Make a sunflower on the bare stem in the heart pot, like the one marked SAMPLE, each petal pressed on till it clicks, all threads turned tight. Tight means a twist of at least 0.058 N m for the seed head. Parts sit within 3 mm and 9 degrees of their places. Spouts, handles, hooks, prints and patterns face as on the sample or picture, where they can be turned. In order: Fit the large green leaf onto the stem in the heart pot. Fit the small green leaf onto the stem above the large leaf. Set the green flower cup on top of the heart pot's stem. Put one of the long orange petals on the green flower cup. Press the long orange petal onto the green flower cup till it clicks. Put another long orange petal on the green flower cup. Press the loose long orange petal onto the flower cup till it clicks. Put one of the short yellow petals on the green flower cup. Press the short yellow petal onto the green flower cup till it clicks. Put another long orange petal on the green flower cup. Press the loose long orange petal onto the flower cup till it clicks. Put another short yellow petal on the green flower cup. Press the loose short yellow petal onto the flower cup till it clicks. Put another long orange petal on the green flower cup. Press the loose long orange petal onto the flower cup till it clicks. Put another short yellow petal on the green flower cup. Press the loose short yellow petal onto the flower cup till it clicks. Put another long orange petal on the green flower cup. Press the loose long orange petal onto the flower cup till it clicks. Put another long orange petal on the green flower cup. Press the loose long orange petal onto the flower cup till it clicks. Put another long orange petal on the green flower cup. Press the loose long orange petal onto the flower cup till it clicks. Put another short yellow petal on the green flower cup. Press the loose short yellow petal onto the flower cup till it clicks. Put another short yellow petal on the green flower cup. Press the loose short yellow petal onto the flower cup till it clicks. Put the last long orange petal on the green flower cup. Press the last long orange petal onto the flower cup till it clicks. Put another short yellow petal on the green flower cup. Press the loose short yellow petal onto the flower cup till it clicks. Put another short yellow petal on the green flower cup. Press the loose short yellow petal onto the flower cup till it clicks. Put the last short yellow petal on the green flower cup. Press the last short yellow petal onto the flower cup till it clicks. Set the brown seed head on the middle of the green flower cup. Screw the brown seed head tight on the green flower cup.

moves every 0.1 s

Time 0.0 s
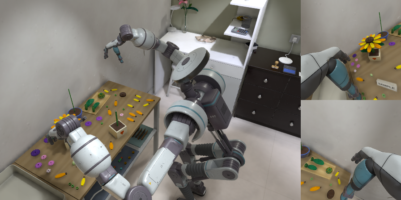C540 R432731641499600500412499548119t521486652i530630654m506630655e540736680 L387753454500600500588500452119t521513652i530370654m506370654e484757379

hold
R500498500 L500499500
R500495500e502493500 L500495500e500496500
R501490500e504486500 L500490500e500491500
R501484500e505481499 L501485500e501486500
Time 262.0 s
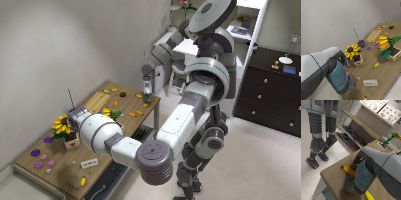C540 R496821625500600496493496400016t524532633i526583634m509554592e572697690 L407745466500600500567500426014t524466633i526418635m509446593e504673369

hold
hold
hold
Rt500501500i500499501
Rt500505500i500496501
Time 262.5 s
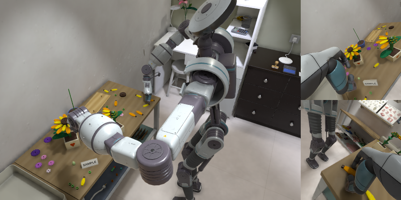C540 R497822626500600496492496400016t524532633i525584635m509554592e572697690 L407745466500600500567500426014t524466633i526418635m509446593e504673369

R500501500
Ri501495500
Ri501494500
hold
Rt500497499i500499499
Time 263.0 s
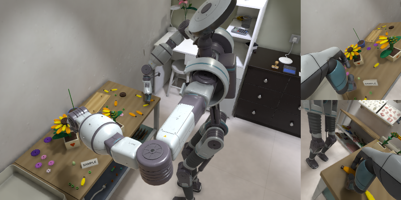C540 R496821625500600496492496400010t524536633i526579636m509554592e572697690 L407745466500600500567500426014t524466633i526418635m509446593e504673369

Rt500498500m500500498
Rt500501499i500499499m500500497
Rt500502500i500498500m500500497
Rm500500498
Rm500500498
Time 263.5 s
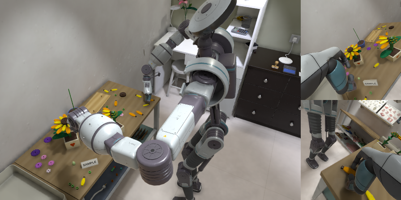C540 R497821626500600496492496400010t524536633i526579635m509554589e572697690 L407745466500600500567500426014t524466633i526418635m509446593e504673369

hold
hold
hold
R501499500
R501496500
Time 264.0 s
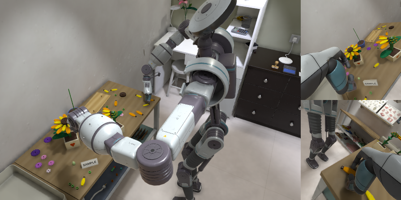C540 R497821626500600497492497400010t524536633i526578635m509554588e572697690 L407746466500600500567500426014t524466633i526418635m509446593e504673369

R500492500
R500487500
R500483500
R500480500e504487503
R500483500
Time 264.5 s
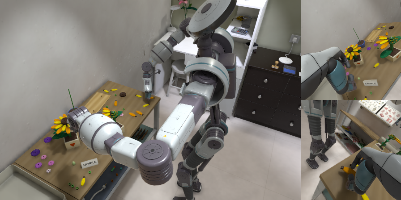C540 R497814626500600497492497400010t524536633i526578635m509554588e574692692 L407745466500600500567500426014t524466633i526418635m509446593e504673369

R500489500
R501496499
hold
hold
R498496498500498500500
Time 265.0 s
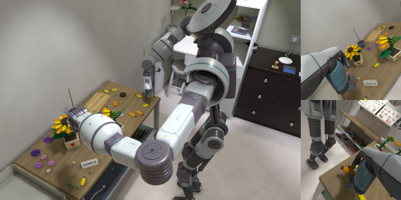C540 R497811625500600497493497400010t524536633i526578635m509554588e575691692 L407745466500600500567500426014t524466633i526418635m509446593e504673369

R497492495500496500500
R493487488500493500500
R489482480500490500500
R484477471500486501500
R481474466500483501500
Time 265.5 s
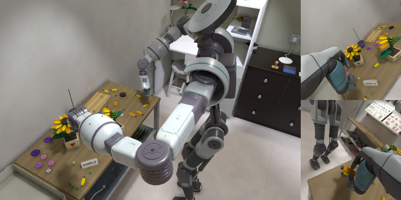C540 R491801615499600497511497401010t524536633i526578635m509554588e568689691 L407745466500600500567500426014t524466633i526418635m509446593e504673369

R479473462500482500500i500498500
R478472461500481500500e452492486
R478473460500481500500
R478474459500481500500t500502500
R478475459500482500500
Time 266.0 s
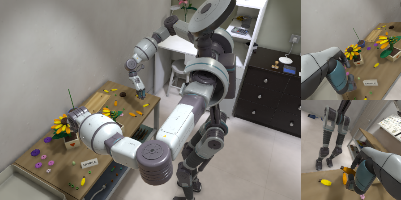C540 R479787594500600497544498410009t524536633i526577636m509554588e543686683 L407745466500600500567500426014t524466633i526418635m509446593e504673369

R477475459499482500500i500498499
R478476459499481500500
R477476459499481500500e451491467
R477476459500481500500
R477477458500482500500
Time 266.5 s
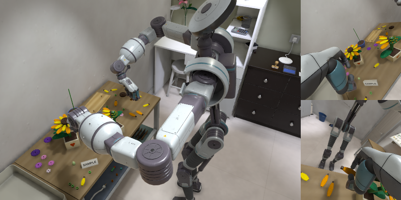C540 R467774572501600496572497431009t524536634i526577635m509554588e518682667 L407745466500600500567500426014t524466633i526418635m509446593e504673369

R477479457500482501500
R476479457499481501500
R476479457499481500500
R476482457500481500500
R476483456500482501500
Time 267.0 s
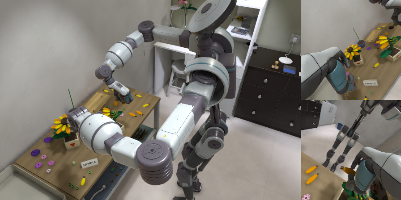C540 R455763549502600495592496460009t524536634i526577635m509554588e496680643 L407745466500600499567500426014t524466633i526418635m509446593e504673369

R476484455500482501500e467492445
R476487455499481501500e469493441
R475491454499481501500
R476499456500482500500
R478507461500484501500
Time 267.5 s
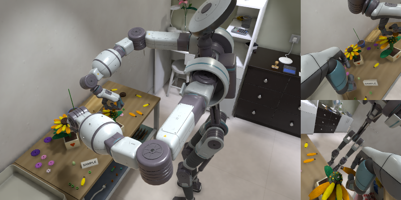C540 R442759525504600495600496493009t524536634i526577635m509554588e480678611 L407745466500600500567500426014t524466633i526418635m509446593e504673369

R484517472500486501500
R491522483500489501500e495525471
R496521493500493501500e500529487
R499516500500497501500e502523497
R500508502e503514502
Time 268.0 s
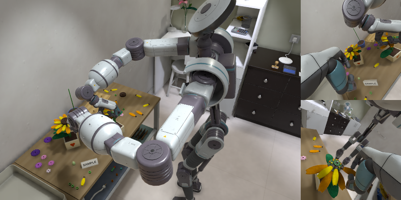C540 R438767519504600495600496508009t524536634i526577635m509554588e477689597 L407745466500600500567500426014t524466633i526418635m509446593e504673369

R502506500500500501500e503512502
R502504499
R502502500
hold
hold
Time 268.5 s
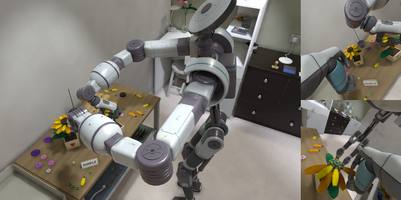C540 R439769519503600495600497508009t524536634i526577635m509554588e478692597 L407745466500600500567500426014t524466633i526418635m509446593e504673369

hold
R500501500
hold
hold
hold
R501501500
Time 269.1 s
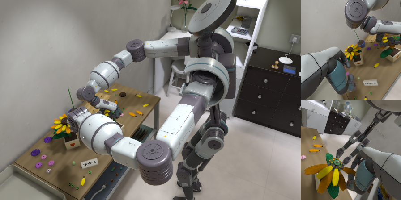C540 R439769519503600495600497507009t524536634i526577635m509554588e478692597 L407745466500600500567500426014t524466633i526418635m509446593e504673369

R503503499500501500500
R504505499500502500500e502508503
R504505499e503512503
R503505499500501500500e503513502
R502504499e503512501
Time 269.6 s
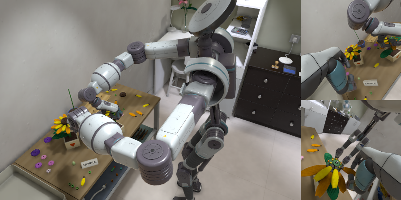C540 R441772518503600495600497505009t524536634i526577635m509554588e479697598 L407745466500600500567500426014t524466633i526418635m509446593e504673369

R501505500
R500504499
hold
R500501500
hold
hold
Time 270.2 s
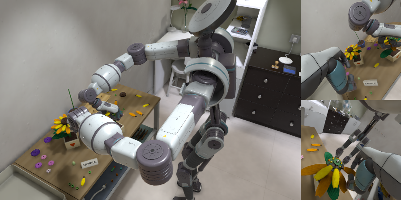C540 R441773518503600495600497505009t524536634i526577635m509554588e480699598 L407745466500600500567500426014t524466633i526418635m509446593e504673369

hold
R501500500
R502500500
R503500501
R503500501499500500500
hold
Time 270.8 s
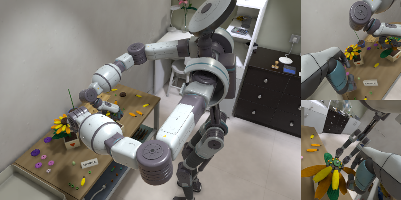C540 R442773518503600495600497505009t524536634i526577635m509554588e480699600 L407745466500600500567500426014t524466633i526418635m509446593e504673369

R500500501498500500500
hold
R499501501499500499500
R499501500499500499500
R500501499
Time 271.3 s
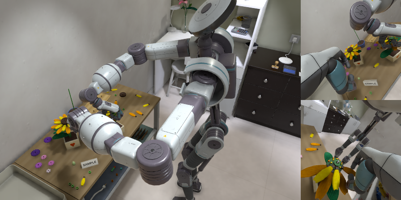C540 R442773519504600492600496505009t524536634i526577635m509554588e480700600 L407745466500600500567500426014t524466633i526418635m509446593e504673369

R501500500499500500500
R501500500498500500500
hold
hold
hold
Ri500499500
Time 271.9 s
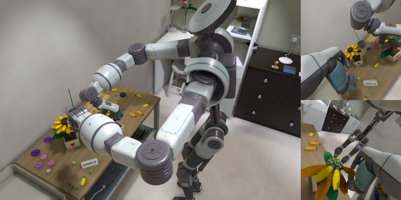C540 R442773518504599490600496505009t524536634i526577635m509554588e480700601 L407745466500600500567500426014t524466633i526418635m509446593e504673369

Rt500501500
Rt500499500i500501500
hold
Rt500498500i500501500
Ri500501500
Rt500497500i499503500
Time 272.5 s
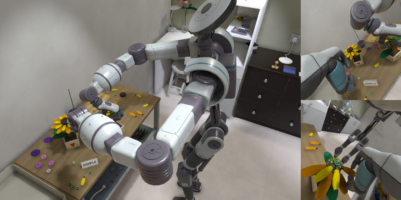C540 R442773518504599490600496505011t524534634i526578635m509554588e480700601 L407745466500600500567500426014t524466633i526418635m509446593e504673369

Rt500496500i499506500m500500502
Rt500497500m500500503
Rt500499500m500500504
R500499500
R500495500
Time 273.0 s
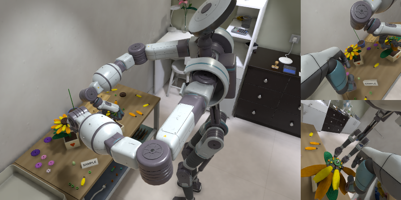C540 R442773518504599490600496505017t524531634i525584636m509554592e480700601 L407745466500600500567500426014t524466633i526418635m509446593e504673369

R500489501m500500501
R500486501
R500487500
R500492499
hold
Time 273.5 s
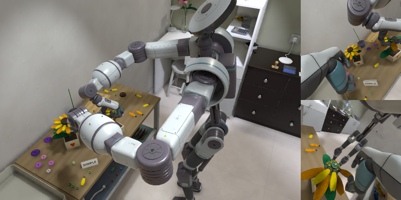C540 R442767519504599490600497505017t524531634i525584636m509554593e480697602 L407745466500600500567500426014t524466633i526418635m509446593e504673369

R500500500
hold
Rt501499500i500502500
R498499502501500501500t500496500i499505500
R496499503501499502500t500492500i499508500
R494498504501499503500t497490506i498510505
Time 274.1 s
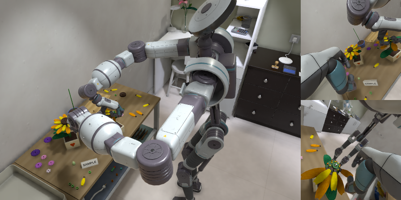C540 R441767519503600491600498506023t524528634i525589636m509554593e480696602 L407745466500600500567500426014t524466633i526418635m509446593e504673369

R493498505501499503500t498489511i498509510
R492497505502498503500t496493510i498504508
R493498505502498503500t498498505i499503506
Rt499500502i499502502
R499500501
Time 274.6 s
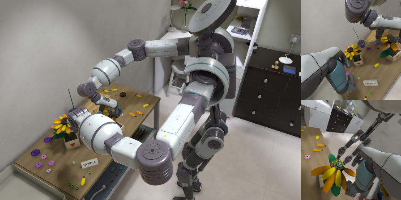C540 R438766522498600494600503508038t520518645i522599646m509554593e479694603 L407745466500600500567500426014t524466633i526418635m509446593e504673369

Rt502499500
hold
R497499502500499501500
R494498504501499502500
R493497505502499503500
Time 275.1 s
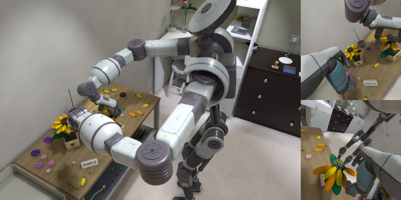C540 R436766523497600494599504509039t522517645i522600646m509554593e479693603 L407745466500600500567500426014t524466633i526418635m509446593e504673369

R493498505502498504500
R493498505501498504500
R493498506501498503500
R493498506502498503500
R493498505502498503500
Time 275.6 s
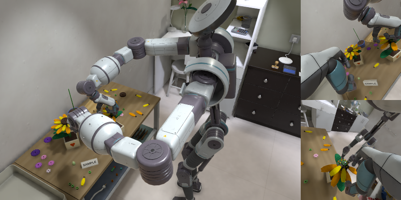C540 R432765526491600497599510513039t522517645i522600646m509554593e479690603 L407745466500600500567500426014t524466633i526418635m509446593e504673369

R494501504501499502500
R495504503501499502500
R498508502
R500509500
R501510500
